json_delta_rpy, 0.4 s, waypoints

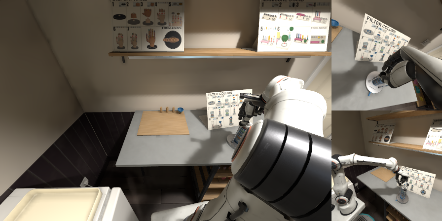R 455 -407 1126, 0 -2 -100, 86 -52 0, 15, tips 22 48 176, 34 85 178, 9 85 178, -14 57 94, -30 55 85. Base. Camera 27 140 1553, 81 -14 -57, -17 -99 0

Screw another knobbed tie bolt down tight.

{"arm": {"position": {"x": -0.5, "y": -1.8, "z": 0.4}, "rotation": {"roll": 0.5, "pitch": -0.3, "yaw": 28.9}, "thumb": {"thumb_x": 0.0, "thumb_y": -0.1, "thumb_z": 0.1}, "middle": {"middle_x": 0.0, "middle_y": -0.1, "middle_z": 0.0}, "ring": {"ring_x": -0.1, "ring_y": 0.9, "ring_z": 0.1}, "little": {"little_x": 0.3, "little_y": 0.0, "little_z": -0.5}}}
